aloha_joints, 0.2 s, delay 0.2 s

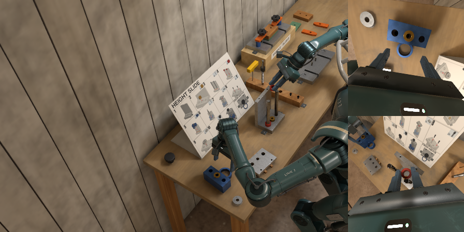R joints 88 44 -76 123 -105 64 32, 446 -33 212, 42 53 -74, 78 -63 -1, 27. L joints 64 62 -61 104 -109 104 119, 450 359 83, 2 17 -98, 99 -14 0, 82. Torso joints 333. Base. Camera -235 1193 1531, 52 -46 -72, -77 -62 -15
[1.119, 1.075, -1.061, 1.817, -1.904, 1.811, 2.075, 0.75, 1.539, 0.763, -1.333, 2.150, -1.837, 1.112, 0.558, 0.24, 0.333, 0.000, 0.000, 0.000]

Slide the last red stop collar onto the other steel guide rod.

[1.119, 1.075, -1.061, 1.818, -1.904, 1.812, 2.076, 0.75, 1.534, 0.795, -1.330, 2.200, -1.848, 1.116, 0.578, 0.00, 0.333, 0.000, 0.000, 0.000]
